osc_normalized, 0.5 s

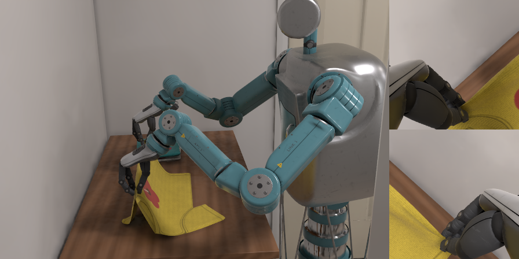R 604 -194 147, 7 0 -100, 100 1 7, 0, tips 15 36 125, 22 50 126, 6 50 126. L 601 190 147, 8 0 -100, -100 -1 -8, 0, tips 15 -36 125, 21 -50 125, 5 -52 126. Base. Camera 458 1301 683, -2 -95 -32, -100 3 -3

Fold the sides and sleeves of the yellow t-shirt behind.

[0.117, -0.004, 0.326, -0.003, -0.073, 0.000, 1.00, 0.000, 0.000, 0.000, 0.000, 0.000, 0.000, 0.000, 0.000, 0.000, 0.119, 0.006, 0.324, -0.004, -0.067, 0.000, 1.00, 0.000, 0.000, 0.000, 0.000, 0.000, 0.000, 0.000, 0.000, 0.000, 0.000, 0.000, 0.000]
